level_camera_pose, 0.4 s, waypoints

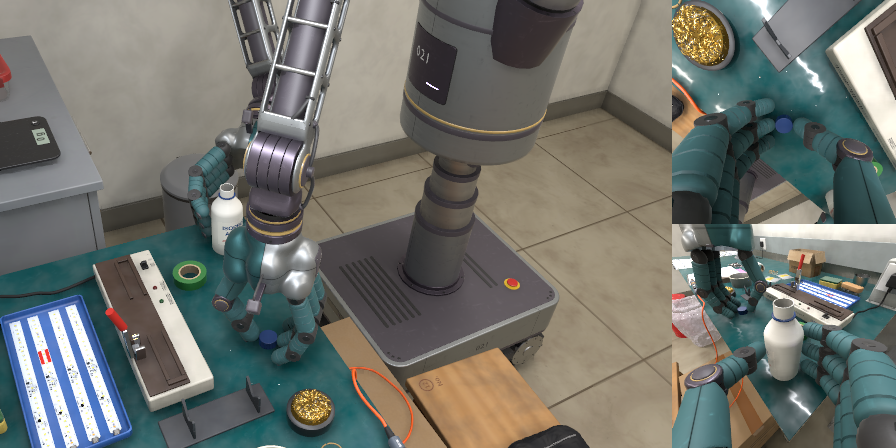R -131 845 1021, -17 34 -92, -98 0 19, 60, tips 0 -45 232, 37 43 234, 0 43 234, -37 44 234. L -32 878 769, 0 100 -1, -98 0 18, 31, tips 0 31 232, 37 -28 235, 0 -28 234, -37 -29 234. Camera 907, 6 63 77, 100 -9 0
R467711505483534408402500519060t500500500i500500500m500500500r500500500 L492720442500600499402500518031t500500500i500500500m500500500r500500500

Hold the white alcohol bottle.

R467711505483534408402500519058t500501500i500494500r500494500 L492720442500600499402500518012t500487495i500508497m500508498r500507498
